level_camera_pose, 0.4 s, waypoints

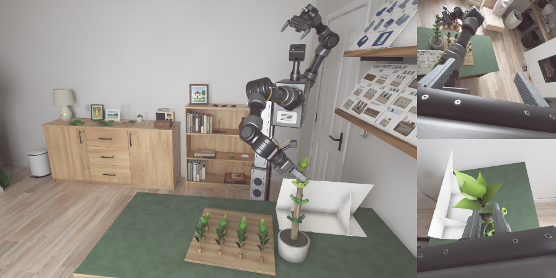R 381 448 963, 78 62 3, 3 0 -100, 21. L 466 -145 1555, -60 59 -54, -79 -35 50, 110. Base. Camera 1627, 0 29 96, 100 -1 0
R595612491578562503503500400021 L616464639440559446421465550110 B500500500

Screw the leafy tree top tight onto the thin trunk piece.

R596612491557561445431500428000 L617464639440559446421465550110
